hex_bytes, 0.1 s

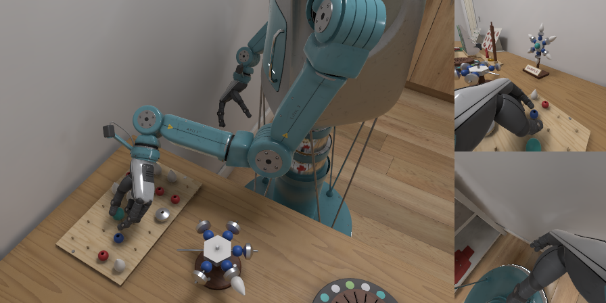R 29 1036 1094, 24 61 -75, -81 56 20, 96, tips 15 -12 123, 21 106 124, 4 106 125. L -237 781 511, -60 69 -41, -56 0 83, 16, tips 15 -24 124, 16 -68 125, 6 -43 74. Base. Camera 1598, 0 74 67, 100 0 0

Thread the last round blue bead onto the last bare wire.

8008008008008008000008008008008008008008008008007FD7B2821800800800D51800800800800800800800800800800800800
